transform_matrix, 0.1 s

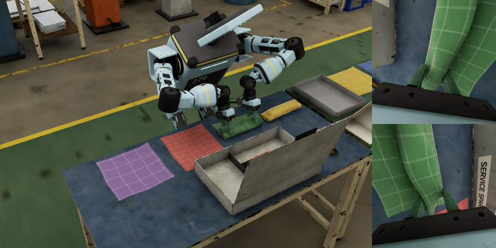R 440 -87 29, 36 1 -93, 93 1 36, 42. L 441 80 30, 37 0 -93, -93 1 -37, 41. Base. Camera 1682 -1077 1272, -68 41 -61, 52 86 -1
right matrix: -0.007 0.933 0.360 0.440 1.000 0.006 0.006 -0.087 0.003 0.360 -0.933 0.029; gripper: 0.042
left matrix: -0.008 -0.930 0.368 0.441 -1.000 0.010 0.003 0.080 -0.006 -0.368 -0.930 0.030; gripper: 0.041
base: 0.000 0.000 0.000

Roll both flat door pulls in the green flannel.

right matrix: -0.008 0.877 0.480 0.439 1.000 0.005 0.007 -0.087 0.003 0.480 -0.877 0.028; gripper: 0.032
left matrix: -0.007 -0.873 0.488 0.439 -1.000 0.010 0.003 0.080 -0.008 -0.488 -0.873 0.028; gripper: 0.031
